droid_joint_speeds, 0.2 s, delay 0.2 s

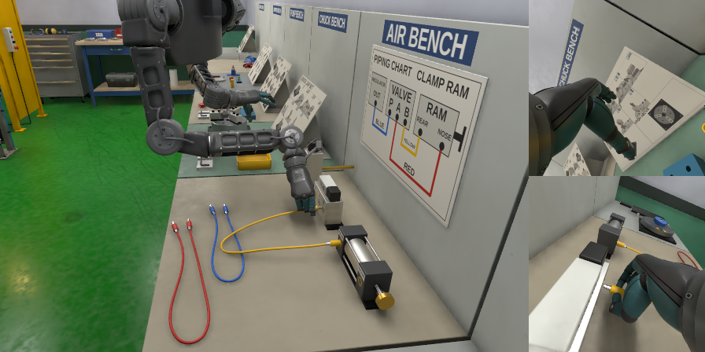R joints 7 13 -31 91 -24 -84 105, 514 -209 884, 24 10 -97, 37 -93 -1, 1, tips 17 34 106, 19 57 107, 6 45 63, -10 43 56. L joints -53 24 -41 132 84 92 -102, 171 260 1023, 25 66 -71, -75 -34 -57, 96, tips 15 12 123, 21 -106 124, 4 -106 125, -13 -107 122. Torso joints 536. Base. Camera 709 -1111 1445, -32 84 -44, 93 36 1

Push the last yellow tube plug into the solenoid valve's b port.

[0.03, -0.03, 0.00, -0.05, 0.01, -0.05, -0.03, 1.00, 0.000, 0.000, 0.000, 0.000, 0.000, 0.000, 0.000, 0.000, 0.000, 0.000, 0.000, 0.000, 0.00, 0.00, 0.00, 0.00, 0.00, 0.00, 0.00, 0.00, 0.000, 0.000, 0.000, 0.000, 0.000, 0.000, 0.000, 0.000, 0.000, 0.000, 0.000, 0.000, 0.000, 0.000, 0.000, 0.00]
